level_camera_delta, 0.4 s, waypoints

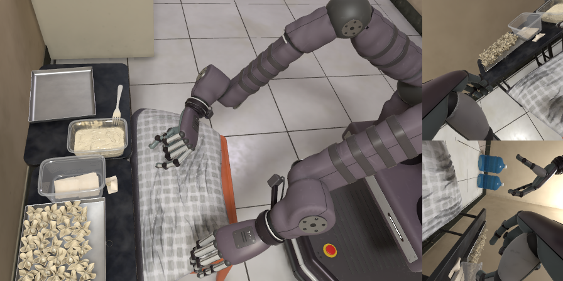R -50 762 522, -80 50 -34, 35 -6 -93, 32, tips 16 9 140, 15 75 141, 7 36 79, -9 32 70, -22 32 62. L 128 740 260, 0 100 0, 98 0 19, 114, tips 15 24 137, 21 -109 141, 4 -109 141, -13 -110 136, -28 -111 118. Camera 1360, 10 79 60, 99 -12 0

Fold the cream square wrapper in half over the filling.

done
